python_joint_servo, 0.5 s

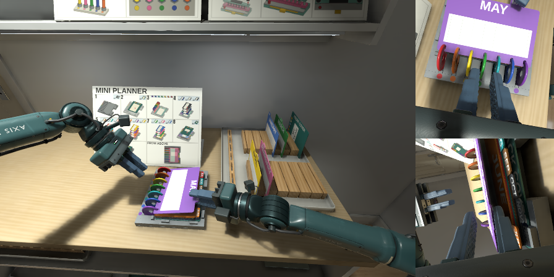R joints 34 47 -66 117 -141 13 96, 435 -10 67, 48 84 -25, -5 -26 -96, 23. L joints 94 46 -102 85 -52 65 -71, 505 145 119, -9 -59 -80, -99 17 -2, 15. Torso joints 345. Base. Head -6 35. Camera 117 -9 491, 81 -9 -57, -11 -99 0
right.servo_j([0.601, 0.821, -1.148, 2.047, -2.453, 0.231, 1.668])
right.gripper.move(0.023)
left.servo_j([1.635, 0.800, -1.775, 1.487, -0.913, 1.136, -1.245])
left.gripper.move(0.015)
torso.move(0.345)
base.move(0.000, 0.000, 0.000)
head.move(-0.105, 0.612)

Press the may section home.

right.servo_j([0.715, 0.794, -1.179, 2.108, -2.466, 0.536, 1.699])
left.servo_j([1.636, 0.801, -1.775, 1.488, -0.913, 1.137, -1.244])
base.move(0.000, 0.000, 0.001)
head.move(-0.103, 0.612)
